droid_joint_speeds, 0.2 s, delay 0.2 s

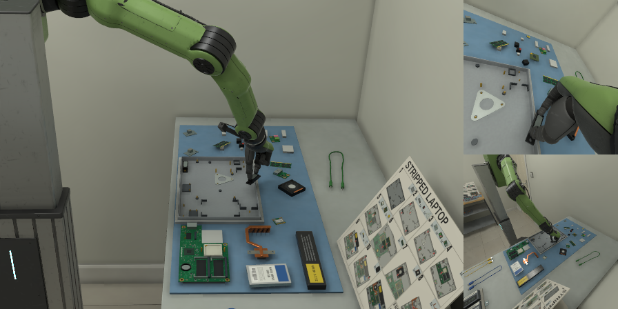R joints -54 65 71 3 94, 164 -614 66, -5 8 -100, 84 -54 -9, 14, tips 15 27 125, 15 67 125, 6 45 63, -10 43 56. Torso joints 873. Base. Camera -1326 -419 978, 87 -8 -49, -7 -100 4

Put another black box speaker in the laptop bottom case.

[-0.01, 0.00, 0.01, -0.01, 0.00, 1.00, 0.000, 0.000, 0.000, 0.000, 0.000, 0.000, 0.000, 0.000, 0.000, 0.000, 0.000, 0.000, 0.000, -0.256, -0.003, 0.16]
